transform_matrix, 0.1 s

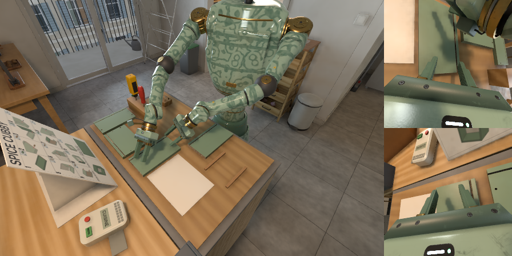R 735 -218 60, 76 6 -65, -22 -91 -34, 50. L 582 -157 60, 43 -59 -68, -53 -78 34, 50. Base. Camera 1086 209 704, -66 -32 -68, -44 90 -1
right matrix: 0.614 -0.222 0.757 0.735 -0.403 -0.913 0.059 -0.218 0.679 -0.341 -0.650 0.060; gripper: 0.050
left matrix: 0.730 -0.527 0.434 0.582 -0.213 -0.779 -0.589 -0.157 0.649 0.338 -0.681 0.060; gripper: 0.050
base: 0.000 0.000 0.000

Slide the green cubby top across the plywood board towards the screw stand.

right matrix: 0.613 -0.224 0.758 0.737 -0.403 -0.913 0.057 -0.218 0.680 -0.340 -0.650 0.050
left matrix: 0.729 -0.527 0.436 0.583 -0.212 -0.780 -0.589 -0.157 0.651 0.337 -0.681 0.050
